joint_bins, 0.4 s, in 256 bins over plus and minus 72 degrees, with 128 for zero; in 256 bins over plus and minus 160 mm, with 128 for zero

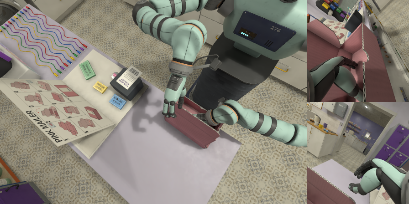R joints 89 54 -45 107 85 -96 103, 578 -76 1138, 24 31 -92, 97 -2 24, 24, tips 13 21 104, 17 57 105, 4 58 105. L joints 72 39 -66 103 69 -69 42, 510 -6 863, 13 7 -99, -55 83 -2, 81, tips 13 8 102, 18 -89 104, 4 -90 105. Torso joints 211. Base. Camera 698 -23 1591, -21 -26 -94, -61 79 -9

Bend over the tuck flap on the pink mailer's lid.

130 126 127 127 129 126 129 83 128 124 129 128 131 129 128 130 129 128 128 128 128 128 128 128 255 128 128 128 128 128 128 128 128 128 128 128 128 128
